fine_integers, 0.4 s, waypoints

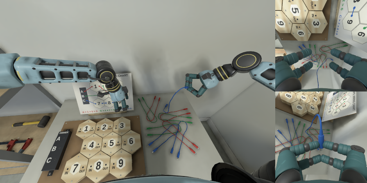R 440 -289 323, 21 60 -78, 89 20 40, 5, tips 19 -10 107, 19 11 108, -19 5 107, -19 -5 107. L 420 38 253, 0 -22 -98, 100 0 0, 39, tips 19 28 112, 19 -28 112, -19 -28 112, -19 28 112. Base. Head -5 48. Camera 132 -9 672, 67 -6 -74, -9 -100 0
44042,-28876,32310,-16121,-22878,-9579,493,1857,-1007,10745,1857,1106,10761,-1857,512,10685,-1857,-531,10670,42010,3790,25305,21010,21050,-2346,3932,1857,2786,11233,1857,-2766,11209,-1857,-2765,11209,-1857,2774,11205,0,0,0,-868,8370

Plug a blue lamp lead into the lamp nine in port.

39080,-25545,42707,-16034,-19346,-12223,0,1857,-360,10294,1857,88,9994,-1857,-403,9928,-1857,406,9925,41991,3833,25314,21002,21048,-2333,3970,1857,2802,11238,1857,-2794,11218,-1857,-2794,11218,-1857,2801,11214,1,3,-1,-866,8368
